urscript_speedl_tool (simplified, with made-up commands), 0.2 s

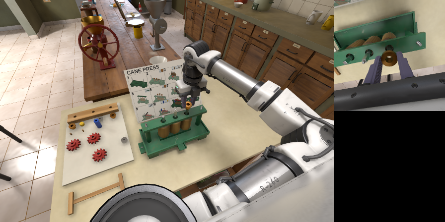R 91 442 431, 0 100 0, 93 0 38, 32. Base. Head -22 49. Camera 678, 0 75 66, 100 0 0

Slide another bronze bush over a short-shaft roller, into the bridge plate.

speedl(in_tool([-0.001, 0.003, 0.012, 0.00, 0.00, 0.00]), a=5)
rq_move(255)
set_base([0.000, 0.000, 0.00])
set_head([0.00, 0.00])
